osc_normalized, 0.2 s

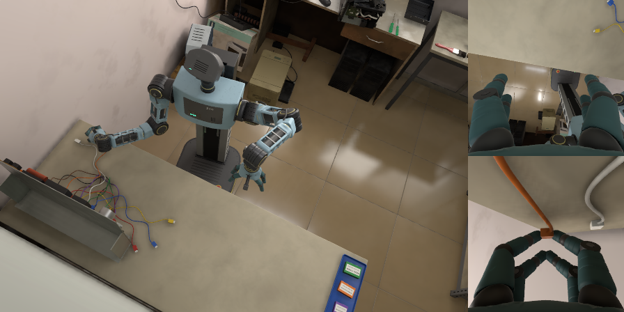R 253 -587 47, -48 -66 -57, 81 -59 0, 12, tips 18 -12 129, 19 15 131, -19 5 130, -19 -5 130. L 454 299 461, 0 0 -100, 0 -100 0, 112, tips 19 66 131, 19 -66 131, -19 -66 131, -19 66 131. Base. Camera 1026 295 1730, -46 -5 -89, -28 96 8

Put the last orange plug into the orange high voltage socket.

[0.008, 0.016, 0.079, 0.000, 0.000, 0.000, 1.00, 0.000, 0.000, 0.000, 0.000, 0.000, 0.000, 0.000, 0.000, 0.000, 0.000, 0.000, 0.000, 0.000, 0.000, 0.000, 0.000, 0.000, 0.000, -1.00, 0.000, 0.000, 0.000, 0.000, 0.000, 0.000, 0.000, 0.000, 0.000, 0.000, 0.000, 0.000, 0.000, 0.000, 0.000]
